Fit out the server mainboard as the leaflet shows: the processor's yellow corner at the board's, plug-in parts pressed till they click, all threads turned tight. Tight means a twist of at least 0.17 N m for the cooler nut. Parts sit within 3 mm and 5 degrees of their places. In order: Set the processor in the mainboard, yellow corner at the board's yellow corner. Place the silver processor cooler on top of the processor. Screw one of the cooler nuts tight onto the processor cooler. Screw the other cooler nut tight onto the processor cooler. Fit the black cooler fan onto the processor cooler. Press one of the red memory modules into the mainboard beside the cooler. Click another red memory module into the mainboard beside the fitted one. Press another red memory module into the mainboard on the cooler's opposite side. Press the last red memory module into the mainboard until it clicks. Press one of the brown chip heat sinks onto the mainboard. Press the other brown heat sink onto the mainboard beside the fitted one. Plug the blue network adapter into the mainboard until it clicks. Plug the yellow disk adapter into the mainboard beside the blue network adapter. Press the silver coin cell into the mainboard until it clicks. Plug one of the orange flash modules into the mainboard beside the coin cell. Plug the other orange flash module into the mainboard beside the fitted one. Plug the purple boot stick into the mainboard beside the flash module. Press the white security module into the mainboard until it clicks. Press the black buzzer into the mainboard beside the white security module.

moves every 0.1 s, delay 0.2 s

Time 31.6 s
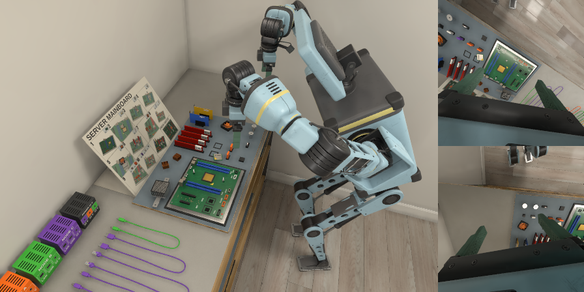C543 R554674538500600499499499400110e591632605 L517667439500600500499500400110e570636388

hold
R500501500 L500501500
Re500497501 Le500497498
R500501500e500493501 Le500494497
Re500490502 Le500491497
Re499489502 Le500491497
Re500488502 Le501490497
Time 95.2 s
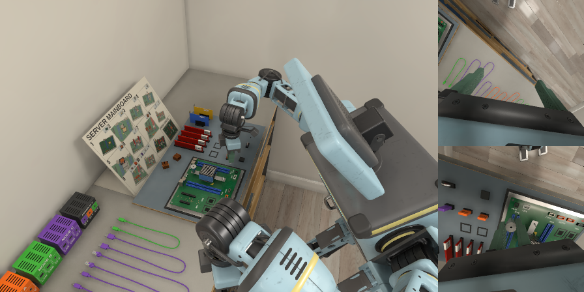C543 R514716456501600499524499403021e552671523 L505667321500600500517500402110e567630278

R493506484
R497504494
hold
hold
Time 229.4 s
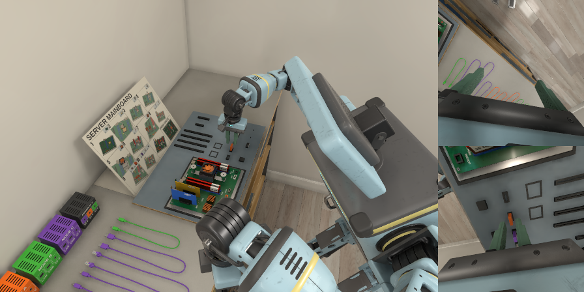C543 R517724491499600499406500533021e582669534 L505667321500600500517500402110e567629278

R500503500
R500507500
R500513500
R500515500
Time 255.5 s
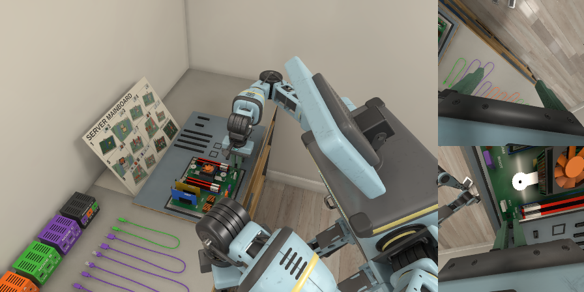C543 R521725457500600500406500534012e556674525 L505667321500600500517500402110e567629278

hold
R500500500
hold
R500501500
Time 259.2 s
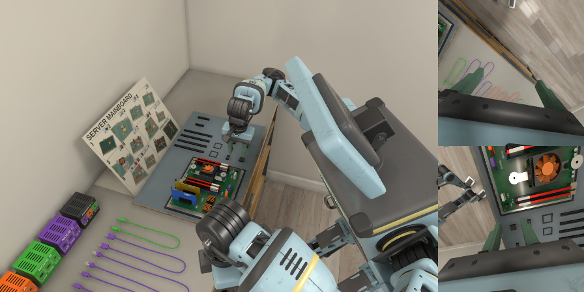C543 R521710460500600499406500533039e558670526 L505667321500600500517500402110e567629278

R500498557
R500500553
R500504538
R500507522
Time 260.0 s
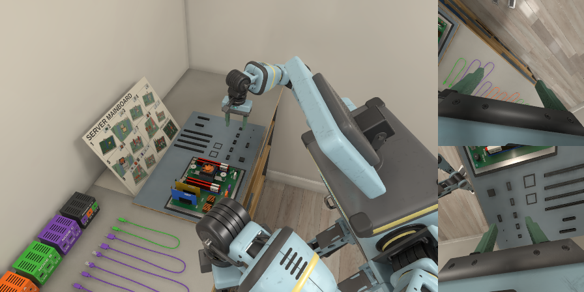C543 R521705495500600499406500533060e585668535 L505667321500600500517500402110e567629278

hold
hold
hold
hold
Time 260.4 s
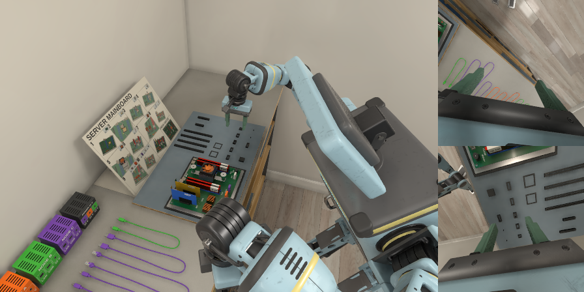C543 R521705495500600500406500533060e585668535 L505667321500600500517500402110e567629278

hold
hold
hold
hold
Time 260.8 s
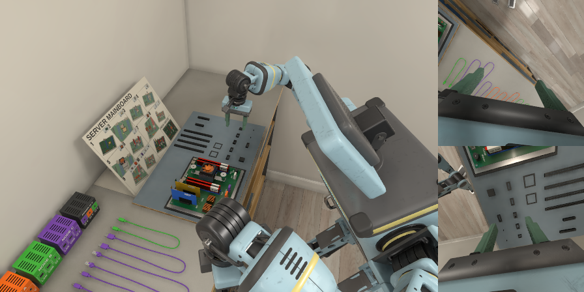C543 R521705495500600500406500533060e585668535 L505667321500600500517500402110e567629278

done
